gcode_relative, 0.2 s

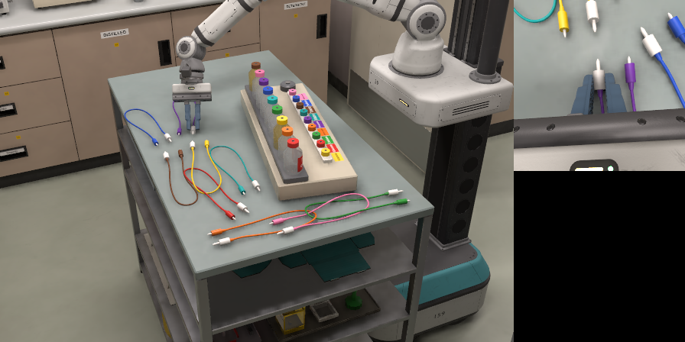R 749 -96 17, 21 53 -82, 94 -35 1, 14. Base. Camera 1173 1487 924, -30 -78 -55, -92 38 -3

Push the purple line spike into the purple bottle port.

G91 G1 X-0.4 Y0.1 Z1.3 A0.0 B0.0 C0.0 S0.0
